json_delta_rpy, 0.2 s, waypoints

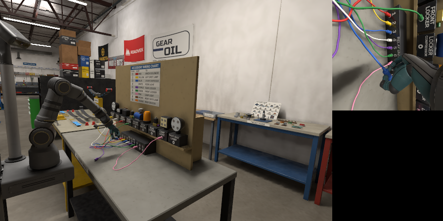R 476 50 988, 1 -51 -86, 91 36 -21, 4, tips 15 27 90, 16 49 91, 6 38 52. Base. Camera -17 -1058 1383, 64 76 -15, 77 -64 4

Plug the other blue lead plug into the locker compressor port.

{"arm": {"position": {"x": 35.8, "y": 23.3, "z": 48.0}, "rotation": {"roll": 1.2, "pitch": 2.2, "yaw": 28.4}, "grip": 0.00, "thumb": {"thumb_x": 2.0, "thumb_y": 12.0, "thumb_z": -5.0}, "index": {"index_x": 2.0, "index_y": -12.0, "index_z": -6.0}, "middle": {"middle_x": 0.0, "middle_y": -0.7, "middle_z": 0.7}}, "base": {"forward": 0.0, "left": -0.7, "turn_left": 0.0}}
